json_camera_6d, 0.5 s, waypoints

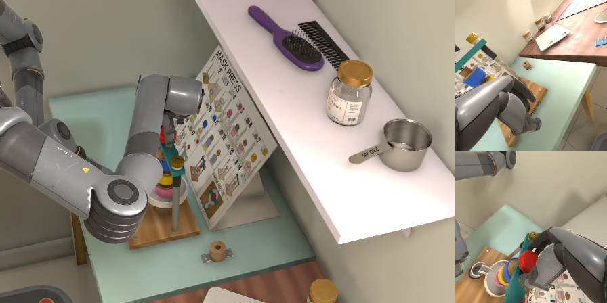R -141 -43 1629, -8 73 68, -20 -68 71, 52, tips 17 12 124, 27 81 125, 6 81 124, -13 40 66. L -307 135 1682, -8 73 68, -99 -13 2, 34, tips 17 -21 124, 26 -72 125, 6 -72 125, -13 -40 66. Base. Camera 1350, 8 -73 -68
{"right": {"position": [-0.141, -0.043, 1.629], "rotation": [-0.976, 0.082, -0.201, -0.203, -0.679, 0.705], "gripper": 0.052, "thumb": [0.017, 0.012, 0.124], "index": [0.027, 0.081, 0.125], "middle": [0.006, 0.081, 0.124], "ring": [-0.013, 0.040, 0.066]}, "left": {"position": [-0.307, 0.135, 1.682], "rotation": [-0.101, 0.675, -0.731, -0.991, -0.130, 0.017], "gripper": 0.034, "thumb": [0.017, -0.021, 0.124], "index": [0.026, -0.072, 0.125], "middle": [0.006, -0.072, 0.125], "ring": [-0.013, -0.040, 0.066]}, "base": [0.000, 0.000, 0.000]}

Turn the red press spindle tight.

{"right": {"position": [-0.141, -0.043, 1.630], "rotation": [-0.976, 0.081, -0.201, -0.202, -0.679, 0.706], "gripper": 0.047, "thumb": [0.017, 0.017, 0.123], "index": [0.027, 0.077, 0.125], "middle": [0.006, 0.077, 0.124], "ring": [-0.013, 0.040, 0.066]}, "left": {"position": [-0.307, 0.134, 1.682], "rotation": [-0.101, 0.675, -0.731, -0.991, -0.130, 0.017], "gripper": 0.034, "thumb": [0.017, -0.021, 0.124], "index": [0.025, -0.072, 0.125], "middle": [0.006, -0.073, 0.125], "ring": [-0.013, -0.040, 0.066]}, "base": [0.000, 0.000, 0.000]}
